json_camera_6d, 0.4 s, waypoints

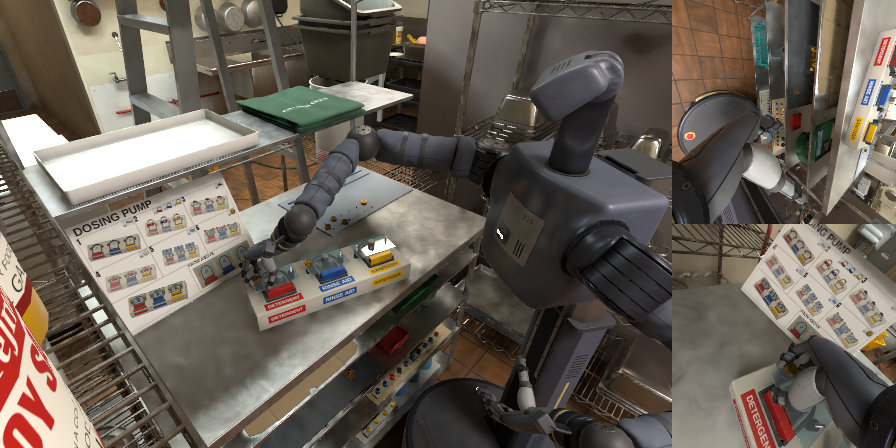R -190 149 983, -5 89 45, -91 -22 34, 38, tips 15 25 124, 24 69 125, 8 87 126, -13 64 120, -21 39 60. L 344 320 806, -4 -51 86, 50 -76 -43, 96, tips 15 12 123, 21 -106 124, 4 -106 125, -13 -107 122, -28 -104 102. Base. Camera 771, -1 -83 -56
{"right": {"position": [-0.190, 0.149, 0.983], "rotation": [-0.407, 0.397, -0.823, -0.912, -0.221, 0.345], "gripper": 0.038, "thumb": [0.015, 0.025, 0.124], "index": [0.024, 0.069, 0.125], "middle": [0.008, 0.087, 0.126], "ring": [-0.013, 0.064, 0.120], "little": [-0.021, 0.039, 0.060]}, "left": {"position": [0.344, 0.320, 0.806], "rotation": [-0.866, -0.411, -0.286, 0.499, -0.755, -0.426], "gripper": 0.096, "thumb": [0.015, 0.012, 0.123], "index": [0.021, -0.106, 0.124], "middle": [0.004, -0.106, 0.125], "ring": [-0.013, -0.107, 0.122], "little": [-0.028, -0.104, 0.102]}, "base": [0.000, 0.000, 0.000]}

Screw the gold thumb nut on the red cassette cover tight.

{"right": {"position": [-0.198, 0.154, 0.980], "rotation": [-0.561, 0.344, -0.753, -0.826, -0.303, 0.476], "gripper": 0.023, "thumb": [0.015, 0.024, 0.125], "index": [0.023, 0.068, 0.125], "middle": [0.004, 0.078, 0.125], "ring": [-0.009, 0.073, 0.123], "little": [-0.021, 0.039, 0.059]}, "left": {"position": [0.343, 0.321, 0.806], "rotation": [-0.867, -0.409, -0.286, 0.497, -0.755, -0.427], "gripper": 0.096, "thumb": [0.015, 0.012, 0.123], "index": [0.021, -0.106, 0.124], "middle": [0.004, -0.106, 0.125], "ring": [-0.013, -0.107, 0.122], "little": [-0.028, -0.104, 0.102]}, "base": [0.000, 0.000, 0.000]}
